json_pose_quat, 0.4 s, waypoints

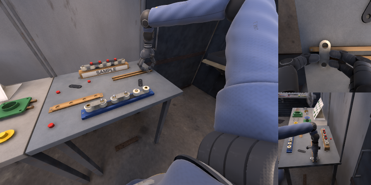R 785 -426 17, 0 1 -100, 6 100 1, 25, tips 0 -25 158, 15 22 160, -15 22 160. Base. Camera 132 -43 384, 69 -33 -64, -43 -90 0
{"arm": {"position": [0.785, -0.426, 0.017], "rotation": [0.001, 0.029, 1.000, 0.004], "gripper": 0.025, "thumb": [0.000, -0.025, 0.158], "index": [0.015, 0.022, 0.160], "middle": [-0.015, 0.022, 0.160]}, "base": [0.000, 0.000, 0.000]}

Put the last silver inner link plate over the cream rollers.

{"arm": {"position": [0.782, -0.425, 0.023], "rotation": [0.000, 0.024, 1.000, 0.004], "gripper": 0.010, "thumb": [0.000, -0.017, 0.155], "index": [0.015, 0.017, 0.158], "middle": [-0.015, 0.016, 0.158]}}
